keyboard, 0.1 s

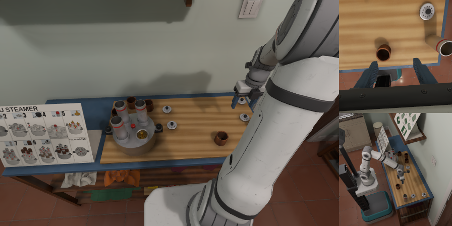R 318 510 474, 0 100 0, 100 0 6, 68. Base. Camera 753, 0 77 64, 100 0 0

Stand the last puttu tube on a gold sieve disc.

> d23 f4 s1
